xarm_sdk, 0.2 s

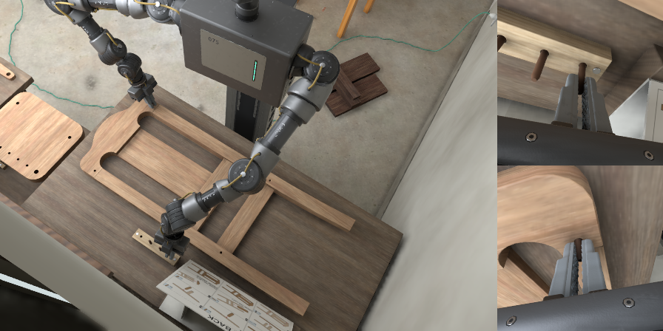R 157 -338 56, 5 35 -94, -99 16 0, 7. L 668 39 60, 35 0 -94, -1 100 0, 7. Base. Camera 881 326 1551, -40 -11 -91, -43 90 7
right.set_servo_cartesian([156.8, -338.1, 56.2, 179.8, 20.5, -99.4])
right.set_gripper_position(51)
left.set_servo_cartesian([667.8, 39.1, 60.3, 180.0, 20.2, -179.5])
left.set_gripper_position(52)
base.move(0.0, 0.0, 0.0)

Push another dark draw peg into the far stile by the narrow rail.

right.set_servo_cartesian([156.9, -338.2, 56.0, 179.8, 20.5, -99.4])
right.set_gripper_position(188)
left.set_servo_cartesian([665.5, 40.5, 91.2, 180.2, 20.1, -179.7])
left.set_gripper_position(0)
base.move(0.2, 0.0, 0.0)
